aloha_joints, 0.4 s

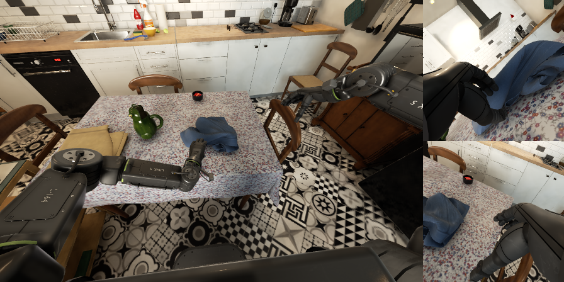R joints 127 80 -122 106 -80 50 -149, 520 -333 220, 0 40 -92, 100 1 1, 81, tips 13 -10 103, 18 89 104, 3 90 105, -11 90 102, -24 88 86. L joints 70 24 -115 105 -24 -72 113, 539 -12 10, 64 -18 -75, -72 21 -66, 32, tips 12 -17 104, 18 -62 105, 3 -62 105, -10 -62 102, -23 -64 92. Torso joints 665. Base. Head -6 49. Camera 131 -9 533, 65 -6 -75, -10 -100 0
[1.226, 0.419, -2.005, 1.833, -0.416, -1.262, 1.967, 0.40, 0.012, -0.017, 0.104, 0.018, -0.062, 0.105, 0.003, -0.062, 0.105, -0.010, -0.062, 0.102, -0.023, -0.064, 0.092, 2.212, 1.390, -2.124, 1.844, -1.390, 0.865, -2.607, 1.00, 0.013, -0.010, 0.103, 0.018, 0.089, 0.104, 0.003, 0.090, 0.105, -0.011, 0.090, 0.102, -0.024, 0.088, 0.086, 0.665, 0.000, 0.000, 0.000, -0.099, 0.851]

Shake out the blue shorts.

[1.218, 0.394, -1.991, 1.786, -0.380, -1.242, 1.963, 0.29, 0.013, -0.019, 0.104, 0.018, -0.059, 0.106, 0.003, -0.059, 0.106, -0.010, -0.059, 0.102, -0.023, -0.061, 0.092, 2.212, 1.390, -2.124, 1.844, -1.390, 0.865, -2.608, 1.00, 0.013, -0.010, 0.103, 0.018, 0.089, 0.104, 0.003, 0.090, 0.105, -0.011, 0.090, 0.102, -0.024, 0.088, 0.086, 0.665, 0.000, 0.000, 0.000, -0.096, 0.851]
